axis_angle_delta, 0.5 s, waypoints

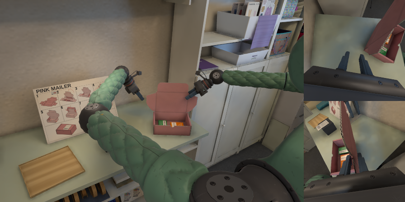R 875 -228 184, 30 71 -64, 91 -41 -3, 20. L 1027 11 148, -8 -57 -82, -99 11 2, 31. Base. Camera -66 473 782, 78 -39 -49, -42 -91 4

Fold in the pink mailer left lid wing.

right position: 0.4 0.9 -0.9; rotation: 0.16 0.12 -0.98 0.5; gripper: 0.0
left position: -2.8 -2.7 0.0
base: 0.0 0.0 0.0
